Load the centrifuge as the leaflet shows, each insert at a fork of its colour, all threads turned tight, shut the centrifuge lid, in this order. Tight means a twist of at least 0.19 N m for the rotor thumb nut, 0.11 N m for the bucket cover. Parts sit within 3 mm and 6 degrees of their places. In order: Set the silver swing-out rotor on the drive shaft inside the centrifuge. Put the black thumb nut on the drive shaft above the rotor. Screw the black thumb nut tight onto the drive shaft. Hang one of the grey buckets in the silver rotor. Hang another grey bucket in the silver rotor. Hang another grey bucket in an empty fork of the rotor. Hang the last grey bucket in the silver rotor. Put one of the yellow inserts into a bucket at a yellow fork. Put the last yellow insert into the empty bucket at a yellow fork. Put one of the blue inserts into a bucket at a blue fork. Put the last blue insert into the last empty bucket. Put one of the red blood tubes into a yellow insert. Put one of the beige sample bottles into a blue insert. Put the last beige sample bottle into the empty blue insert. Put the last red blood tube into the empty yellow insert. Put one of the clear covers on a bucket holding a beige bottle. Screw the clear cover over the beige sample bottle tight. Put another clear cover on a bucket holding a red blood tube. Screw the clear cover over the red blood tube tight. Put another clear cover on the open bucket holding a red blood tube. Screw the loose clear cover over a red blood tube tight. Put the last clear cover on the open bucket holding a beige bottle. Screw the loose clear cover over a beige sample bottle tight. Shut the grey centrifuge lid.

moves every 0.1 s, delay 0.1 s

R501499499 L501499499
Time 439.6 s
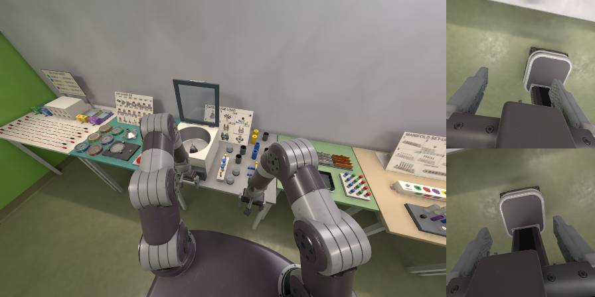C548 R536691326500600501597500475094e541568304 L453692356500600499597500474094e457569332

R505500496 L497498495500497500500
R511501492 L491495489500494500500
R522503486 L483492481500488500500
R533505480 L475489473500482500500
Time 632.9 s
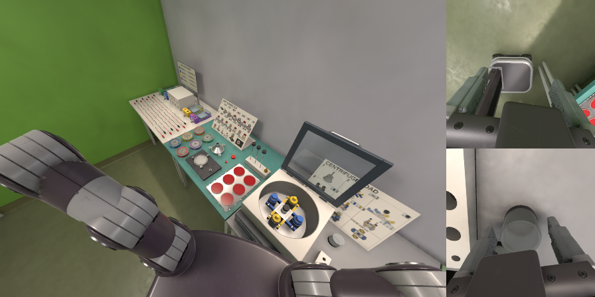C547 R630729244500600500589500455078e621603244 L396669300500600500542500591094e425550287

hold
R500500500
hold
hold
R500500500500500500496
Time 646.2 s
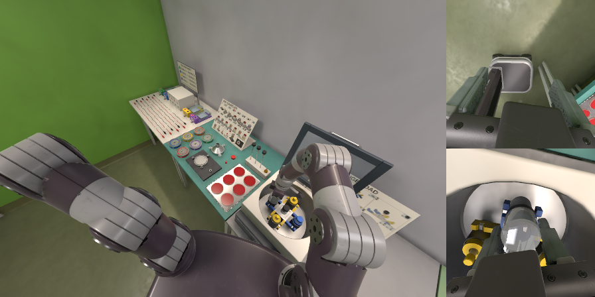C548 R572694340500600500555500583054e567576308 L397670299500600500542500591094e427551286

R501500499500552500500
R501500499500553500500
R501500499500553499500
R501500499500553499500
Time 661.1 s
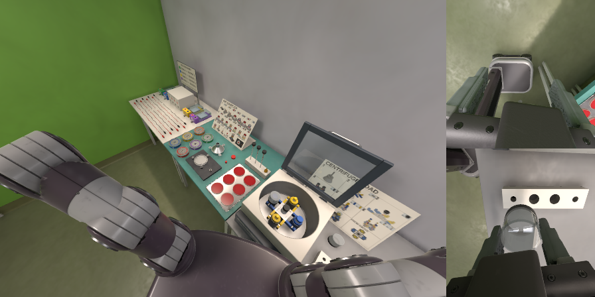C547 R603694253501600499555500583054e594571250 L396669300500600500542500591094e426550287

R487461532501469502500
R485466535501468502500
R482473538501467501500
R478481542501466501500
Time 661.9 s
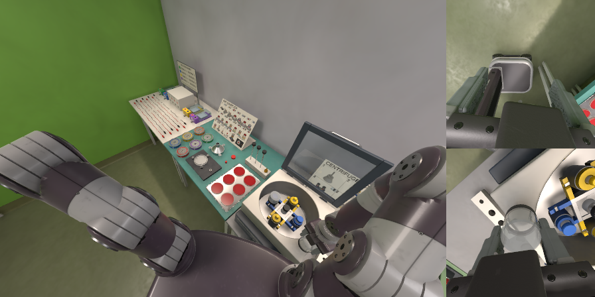C548 R587674284501600499467502594054e582548277 L397669299500600500542500591094e426550287

R493501513501491501500
R494501512501491501500
R494501512501491500500
R494501513500491499500
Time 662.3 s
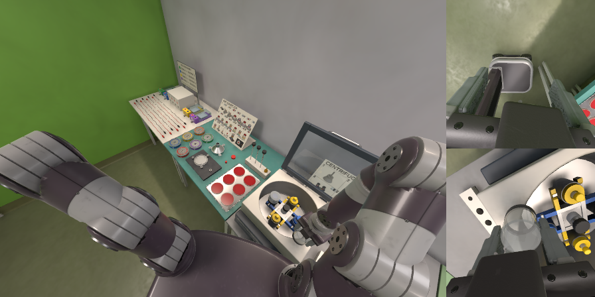C547 R584675290500600500454500589054e580549283 L396669300500600500542500591094e426550287

R490501520500486500500
R483503532500478501500e482505517
R478504540500473501500
R474506546500469502500
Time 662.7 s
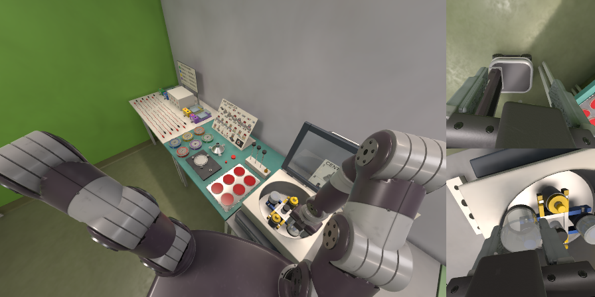C547 R579676299502600500436501577054e575550289 L397669300500600500542500591094e426550287

R474509541500471502500
R484511523501483501500
R494508511501492501500
hold
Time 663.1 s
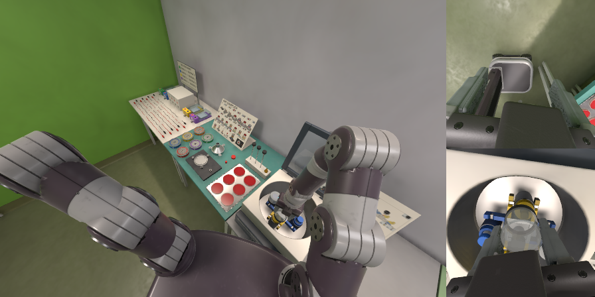C548 R571679313501600499414501551054e568554298 L397669299500600500542500591094e427550286

hold
R501500499
hold
R500501499
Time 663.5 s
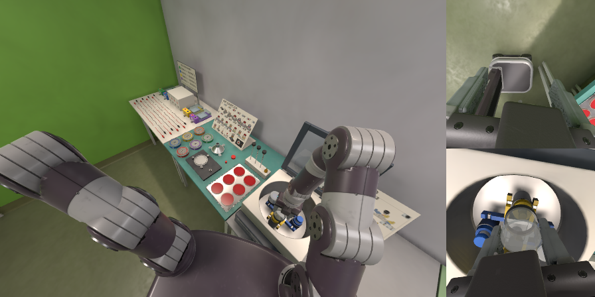C547 R570680314500600500413500550054e567555300 L397669300500600500542500591094e426550287

R501505499
R500511499501500500500
R499516499
R499517500
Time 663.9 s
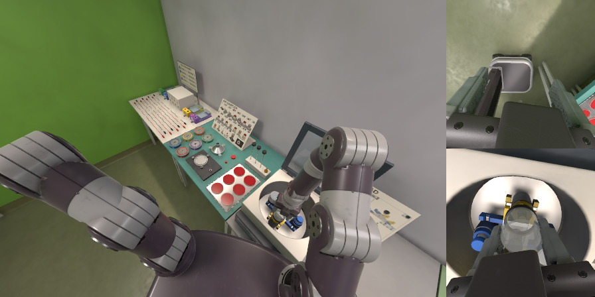C547 R570684314500600500413500550054e568557302 L397669299500600500542500591094e426550287

R500515501501500500500
R500512500
R500511499
R500511498
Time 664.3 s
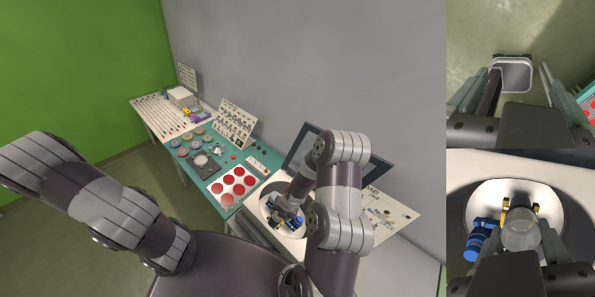C548 R569690315500600501413500550054e568564307 L397669299500600500542500591094e426550287

R500509498
R501506499
R501503499
hold
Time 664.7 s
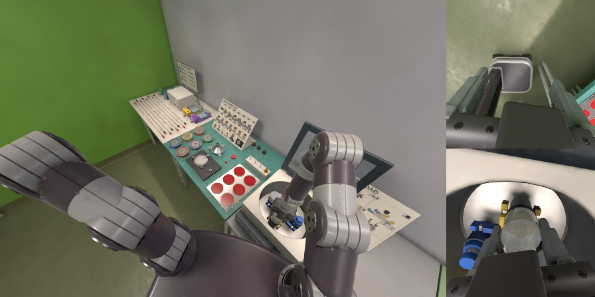C548 R569694315500600500413500550054e569567309 L397669299500600500542500591094e426550287

hold
hold
R501501499500522500500
R501501499500545500500
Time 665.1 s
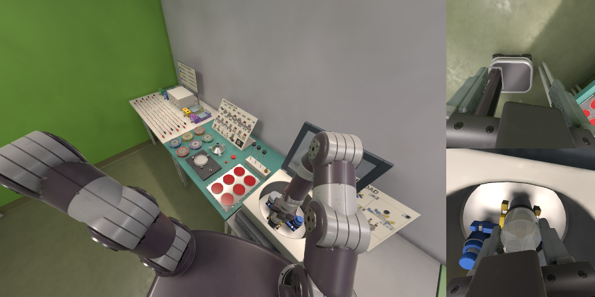C547 R569694315500600501416500554054e569567310 L397669299500600500542500591094e426550287

R501501499500554500500
R501501499500555501500
R501501499501555500500
R501501499501555500500
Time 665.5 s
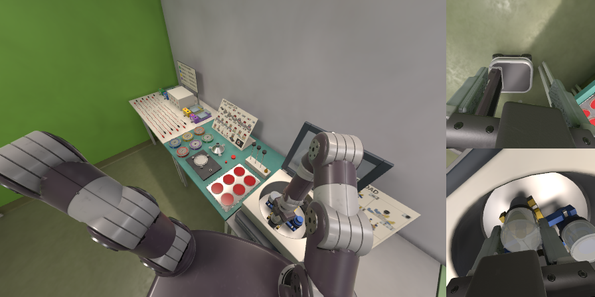C547 R569694315500600501480499598054e568568309 L397669299500600500542500591094e426550287

R501501499500555500500e501501503 Le501500500
R501501499500555501500
R501501499500555501500
R501501499500555500500
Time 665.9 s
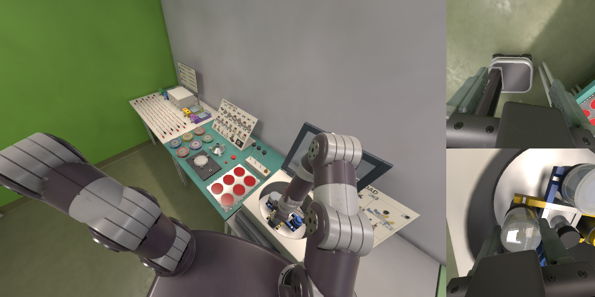C547 R569695315500600501559499581054e569568309 L397670299500600500542500591094e426551287

R501501499500555500500
R501501499500555500500
R501501499500555500500
R501501499500555500500
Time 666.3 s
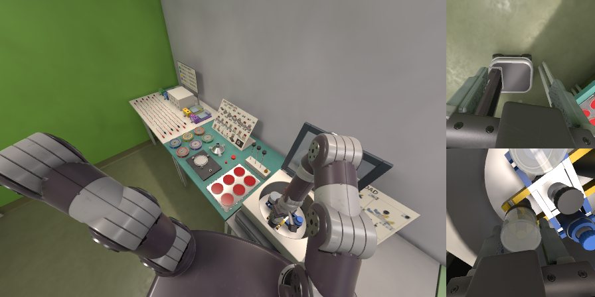C547 R569695315500600501599500512054e569568309 L397670299500600500542500591094e426551287

R501501499500555500500
R501501499500555500500
R501501498500556500500
R501501498501555500500
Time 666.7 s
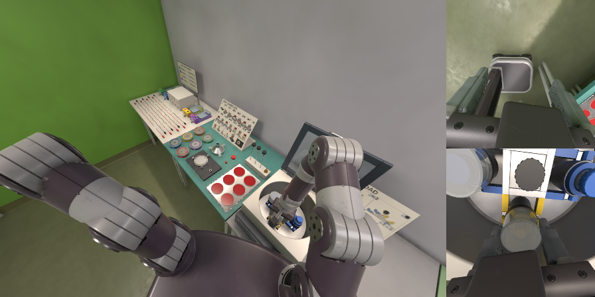C547 R569695315501600501576500435054e568569307 L397670299500600500542500591094e426551287

R501501498501555500500
R501501498500554500500
R502501498500554500500e501501501
R502501498500554500500e501501500
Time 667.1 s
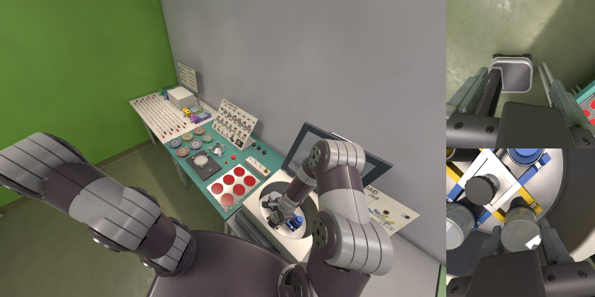C547 R569695315500600501513501401054e568569305 L397670300500600500542500591094e426551287

R502501498500554500500e501501501
R501501498500554500500e500501501
R501501498500554500500e500501501
R501501498500553500500e501501500
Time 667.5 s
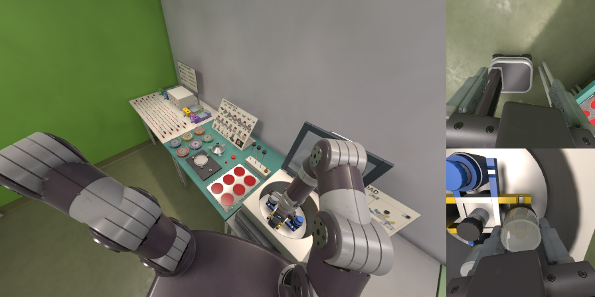C548 R569694314500600501428501431054e568568304 L397669299500600500542500591094e427551286

R501501499500550500500e501501501
R501501499500543500514e501501501
R501501499500525500500e501501500
R501501499500508500500e505499521
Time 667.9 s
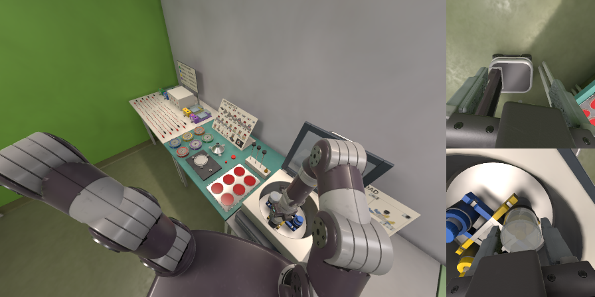C547 R570695314500600501400500493068e568568305 L397669299500600500542500591094e427551286

Re505498521
R501499499500496500500e505498521
R501499499500479500500e503499515 Le497499501
R500504500501460501500
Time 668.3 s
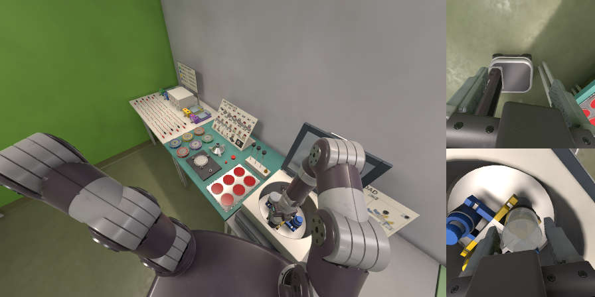C547 R570695314501600500400501492068e568570306 L397671300500600500542500591094e426552287

R499504500501444502500
R499500500500439501500
R500499499500445500500
R500499498500449500500
